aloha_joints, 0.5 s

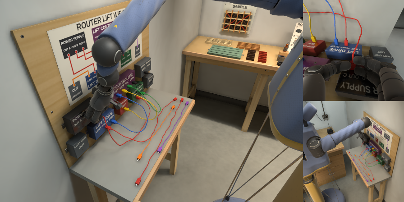R joints 100 -4 -117 87 -70 -14 93, 823 172 217, 42 -12 -90, 6 99 -11, 5, tips 0 -18 159, 15 8 160, -15 13 162. Torso joints 869. Base. Camera 332 683 768, 33 -74 -58, -91 -41 0
[1.742, -0.070, -2.046, 1.517, -1.227, -0.241, 1.631, 0.04, 0.000, -0.018, 0.159, 0.015, 0.008, 0.160, -0.015, 0.013, 0.162, 0.869, 0.000, 0.000, 0.000]

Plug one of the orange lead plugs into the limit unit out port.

[1.741, -0.069, -2.048, 1.517, -1.227, -0.245, 1.635, 0.13, 0.000, -0.025, 0.159, 0.015, 0.022, 0.160, -0.015, 0.023, 0.160, 0.869, 0.000, 0.000, 0.000]
